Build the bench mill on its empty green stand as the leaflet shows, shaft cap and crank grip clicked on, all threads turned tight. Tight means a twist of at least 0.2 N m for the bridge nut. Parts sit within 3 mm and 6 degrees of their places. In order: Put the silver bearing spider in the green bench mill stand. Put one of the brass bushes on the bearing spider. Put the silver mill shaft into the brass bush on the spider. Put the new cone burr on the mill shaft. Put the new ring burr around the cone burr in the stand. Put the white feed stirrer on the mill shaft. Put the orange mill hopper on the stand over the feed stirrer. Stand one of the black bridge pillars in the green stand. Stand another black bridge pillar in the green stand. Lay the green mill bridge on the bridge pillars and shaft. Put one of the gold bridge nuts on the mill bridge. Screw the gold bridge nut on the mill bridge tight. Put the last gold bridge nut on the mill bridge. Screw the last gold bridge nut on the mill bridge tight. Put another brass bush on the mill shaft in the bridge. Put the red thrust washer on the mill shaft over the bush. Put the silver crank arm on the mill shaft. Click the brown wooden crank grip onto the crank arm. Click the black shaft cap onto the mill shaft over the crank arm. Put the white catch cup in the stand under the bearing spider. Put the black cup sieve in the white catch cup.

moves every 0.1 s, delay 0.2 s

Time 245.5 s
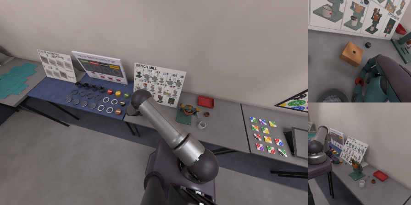C559 R479730355500600500587500549007t518531606i518562608m507544569r490541561l479540555e488600313

R519466497
R529457496500498500500
R539451495
R545450494500498500500e522445491
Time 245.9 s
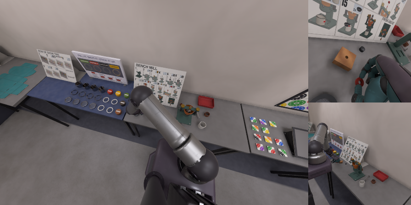C559 R484719355500600500586500550007t518531606i518562608m507544569r490541561l479540555e491589312

R549451493500498500500
R551452493500498500500
R553454493
R554456492500499500500
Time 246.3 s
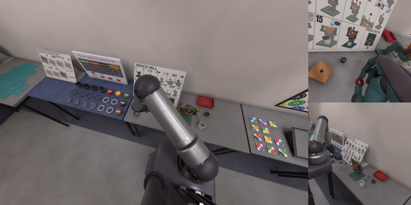C559 R496705354499600500585501552007t518531606i518562608m507544569r490541561l479540555e497575310

R556458492500499500500
R558460492500498500500e531461482
R559463492
R561465492
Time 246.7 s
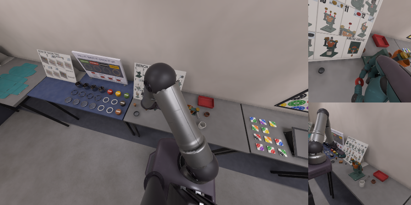C559 R514691352499600500584501553007t518531606i518562608m507544569r490541561l479540555e507559306

R562467491500499499500
R563470491500498499500
R564472491e530476480
R565476491500497500500e528480482
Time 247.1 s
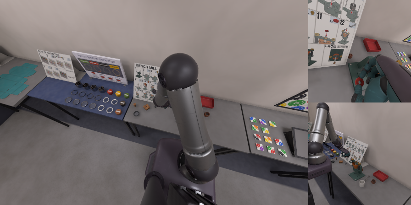C559 R534680349499600500584501555007t518531606i518562608m507544569r490541561l479540555e518548299

R566479491500497500500e526483484
R565484491500496500500e523488489
R562489492500495500500e520492495
R552494492500494500500
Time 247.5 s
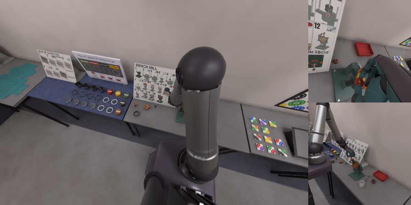C559 R555672347499600500582501558007t518531606i518562608m507544569r490541561l479540555e528540294

R539500493500493500500
R524503495500494500500
hold
R505501498
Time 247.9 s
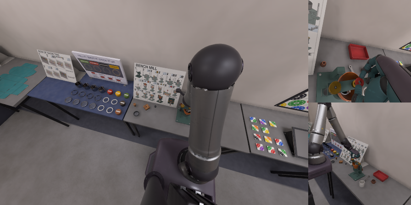C559 R571670345499600500577501563007t518531606i518562608m507544569r490541561l479540555e534539293

hold
hold
hold
R501501499502500504500
R502502499503500507500
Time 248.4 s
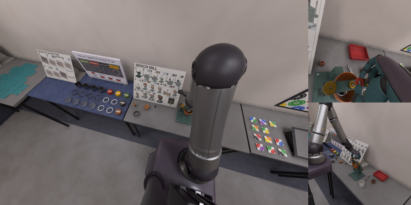C559 R573671345499600500576501565007t518531606i518562608m507544569r490541561l479540555e536539294

R502503499503500507500
R502504499
R500505499
R500506499
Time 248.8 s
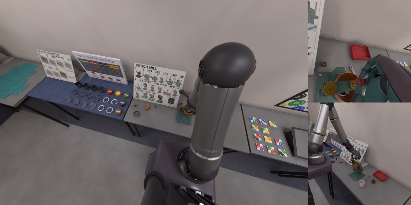C559 R573672345494600502576503565007t518531606i518562608m507544569r490541561l479540555e541538294

R500508499
R500509499
R500507499
R501504499
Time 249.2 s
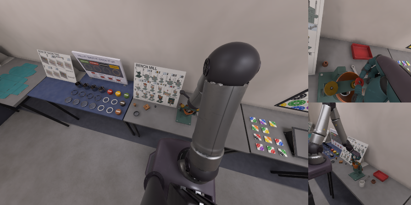C559 R573674345492600503576504565007t518531606i518562608m507544569r490541561l479540555e544539296

hold
hold
hold
hold
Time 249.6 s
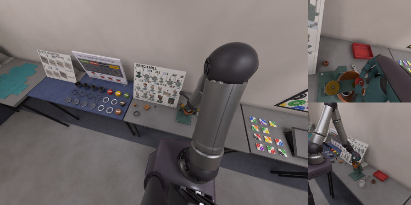C559 R573676345492600503576504565007t518531606i518562608m507544569r490541561l479540555e545540298

hold
R501500498
hold
hold
R501500498
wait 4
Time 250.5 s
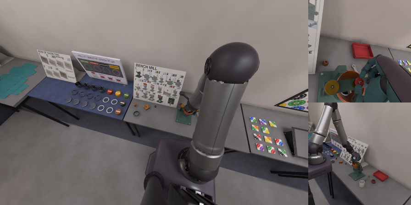C559 R573676345492600503576504565007t518531606i518562608m507544569r490541561l479540555e546540298

R500502499
R500505499
R501507499499500501500
R501508499
hold
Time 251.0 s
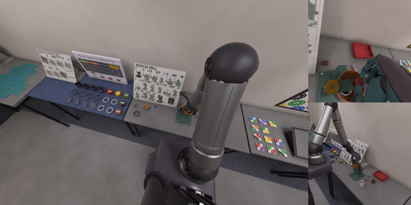C559 R573677345492600503576504565007t518531606i518562608m507544569r490541561l479540555e546541299

hold
hold
hold
Rt501500500i500498499
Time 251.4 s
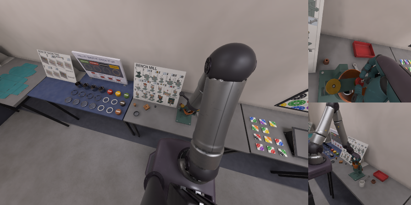C559 R573679345492600502576505565007t518531606i518562608m507544569r490541561l479540555e547542300

Rt500499500i500499500
Rt500498500i500502500
Rt499495501i499505500
Rt499496500
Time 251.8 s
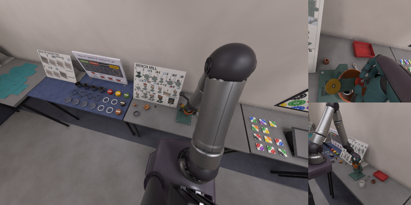C559 R573679345492600502576505565008t518530606i518562608m507544569r490541561l479540555e547542300

Ri500504500m500500502r500500502l500500502
Ri500502500m500500504l500499503
Rm500500504r500499503
R500496499m500500503r500500502l500499502
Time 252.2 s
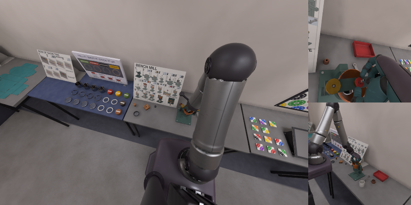C559 R573679345492600502576505565015t517526606i517568608m507544570r490541562l478540556e547542300

R500490499r500500502
R500482499m500500501r500500502l501500501
R501473498l501500501
R501469498
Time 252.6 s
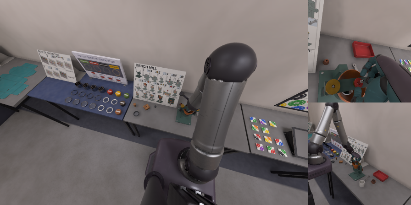C559 R573677345492600502576505565015t517526606i517568608m507544573r490540565l478539559e546542299

R500469499
R500476500
hold
hold
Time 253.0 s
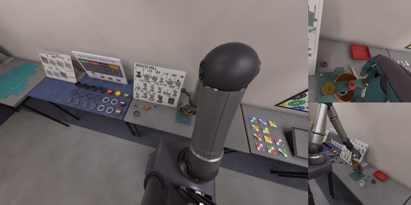C559 R573668345492600502576505565015t517526606i517568608m507544574r490540566l479539559e539537291

R501498499
hold
hold
hold
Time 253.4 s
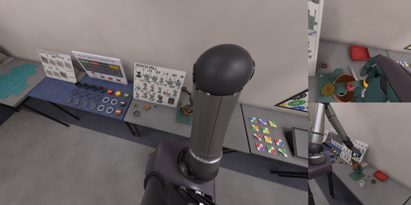C559 R573666345492600502576505565015t517526606i517568608m507544574r490540566l479539559e535536288

Rt501498504i499504506m499500505
Rt501488514i500515515m499502521
Rt500476518i501529516m498522542
Rt499470512i506529509m500555544
Rt500475503i506519501m501553527
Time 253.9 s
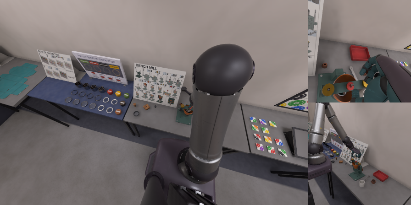C559 R573666345492600502576505565028t518518616i516580620m506544589r490540566l479539559e534536288

Rt498487499i505508499m502535508
Rt498494498m501517499
hold
hold
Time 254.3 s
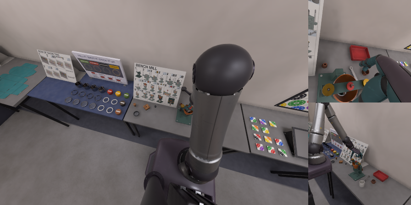C559 R573666345492600502576505565096t516490624i523605625m506600626r490540566l479539559e534536288

Rm500501500
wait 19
R501498499500496500500t500516502i500487501m500490500
R502496499500492500500t500518502i500485501m500488500
R506494500500486500500t500516501i500487500m500488500
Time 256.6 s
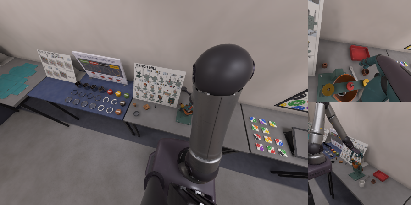C559 R573666345492600502576505565096t515488623i523606624m506606625r490540566l479539559e534536288

R509492502500481499500t500512500i500489500m500488500
R513493504500478499500t500512500i500488500m500488500
R515494505500478499500t500513500i500488500m500488500
R517496506500478500500t500511500i500488500m500488500
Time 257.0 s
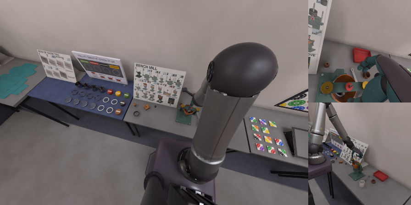C559 R574664345492600500567506574067t515508625i523588625m506591625r490540566l479539559e544534286

R518498506501478500500t500509500i500488500m500488500
R520501506501478500500t500508500i500493500m500488500
R522503507501477499500t500503500i500495500m500495500
R522506507501476499500t500503500i500497500m500495500
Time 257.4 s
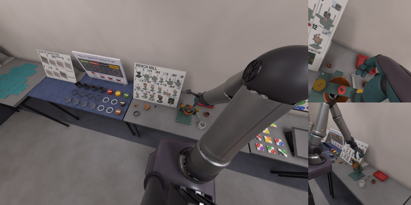C559 R579664347493600497546506589037t515522625i523572625m506575625r490540566l479539559e561533282

R522508508501476500500t500504498i500496499m500498499
R522510508501476500500t500502500i500499500m500497500
R522512507502476500500t500505499i500498499m500498499r500500499
R521514507502476500500t501509498i500496499m500496499r500500497l500500498
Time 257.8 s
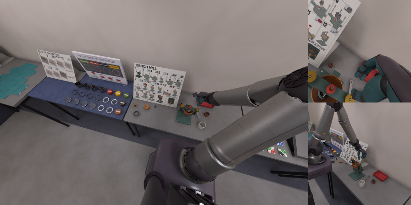C559 R586665350495600496521505598025t515527624i523566625m506568625r490540566l479539559e581538277

R520516506502476500500t500498500i500501500m500500501r500500501l500500501
R518518506501475500500m500501501r500500501l500500501
R517520506501475499500
R515521505501475499500
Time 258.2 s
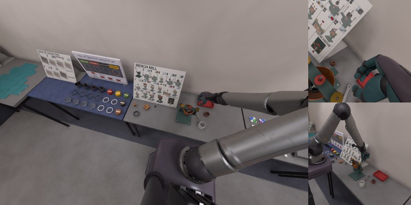C559 R592670353496600496493504600016t516533623i523563624m506565625r490540565l479539559e601549272

R514522504501476500500
R513522504501476500500
R511523504501476500500
R510524503501475500500
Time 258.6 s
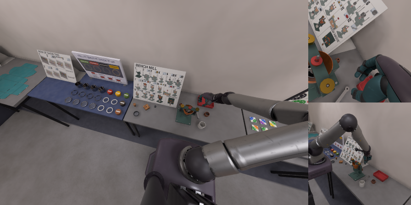C559 R598677355498600496465503594024t515527624i523566625m506566625r490540566l479539560e616564268

R509525503501475500500
R508525502501476500500
R507526502501476500500
R506526502501476500500
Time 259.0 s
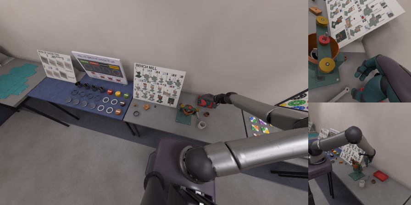C559 R601685356499600496440502580024t515527624i523566625m506566625r490540566l479539560e625579268

R505526501501475500500
R504527501501475500500
R503527501501475500500
R503527501501476500500
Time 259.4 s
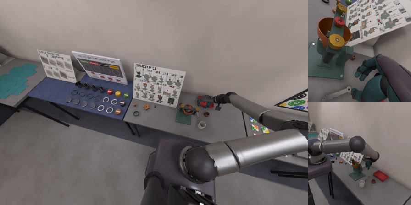C559 R604695357500600497419501558024t515527624i523566625m506566625r490540566l479539560e629596272

R502527501501476500500
R502527500501476500500
R501527500501475500500
R501526499501476500500
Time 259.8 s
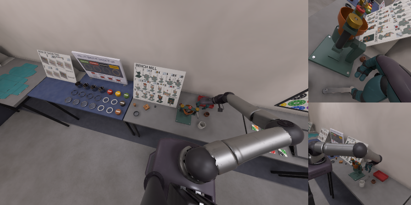C559 R605703358500600499407501537024t515527624i523566625m506566625r490540566l479539560e629604277

R500526499501477500500
R500523499500479500500
R499518499500483500500
R500512500500488500500
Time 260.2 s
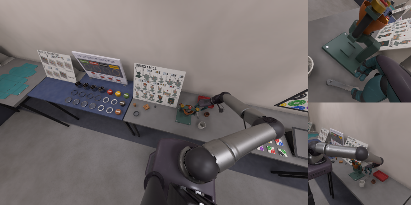C559 R606713358500600500400500507024t515527624i523566625m506566625r490540566l479539560e626615286

hold
hold
hold
R499500499
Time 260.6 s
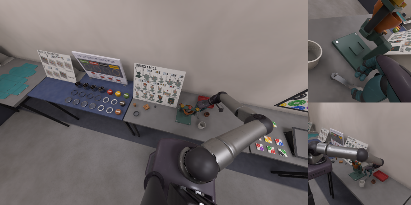C559 R606717358500600500400500494024t515527624i523566625m506566625r490540566l479539560e624618289

hold
hold
hold
R498499500
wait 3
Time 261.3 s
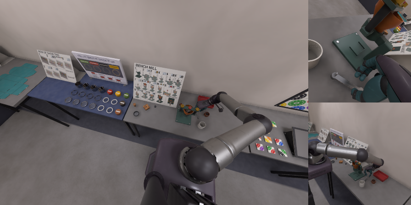C559 R606717358500600500400500493024t515527624i523566625m506566625r490540566l479539560e624618290

hold
R499507499
R499515498
R499522498e497519502
R500523499
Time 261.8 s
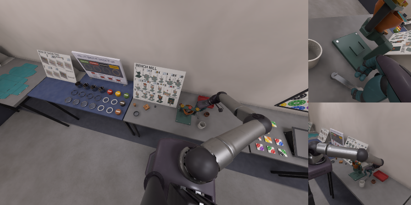C559 R606718358500600500400500493024t515527624i523566625m506566625r490540566l479539560e624619290

R499516499
hold
R499502499
Rt500504500i500497500m500495500
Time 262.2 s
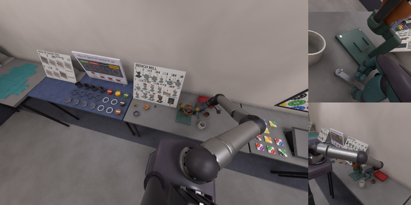C559 R606725358500600500400500493024t515527624i523566625m506566625r490540566l479539560e623624291

hold
Rt500504500i500496500m500495500
Rt500503500i500496500m500495500
Rt500503500m500495500
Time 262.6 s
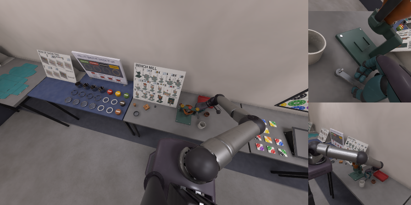C559 R606725358500600500400500493018t515530624i523564625m506562625r490540566l479539560e623625291

Rt500503500i500496500m500495499
Rt500499500i500496500m500500499
Ri500496500
hold
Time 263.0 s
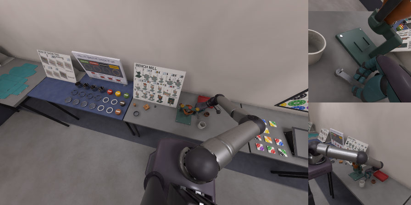C559 R606725358500600500400500493012t515532624i523559625m506558626r490540566l479539560e623625291

Rt500507498i500499499m500496499l500500499
Rt501513497i499497499m500494499r500500497l500500497
Rt501516496i499495498m500493498l501500497
Rr500500497
Ri499493498m499492497r500500497l501501497
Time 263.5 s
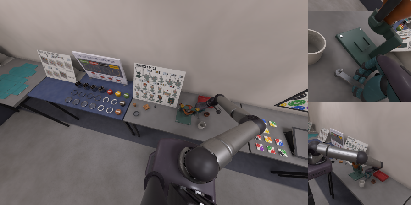C559 R606725358500600500400500493010t515533624i523558625m506558625r490540564l478539558e623625291

hold
Rr500500497l500500498
Rr500500497l500500498
hold
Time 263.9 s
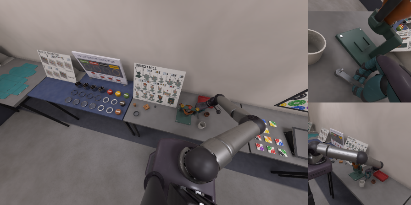C559 R606725358500600500400500493009t515533624i524558625m506557626r490540561l479540555e623625291

hold
R499491499m500493496r500501498l500501498
R499480499
R499465499
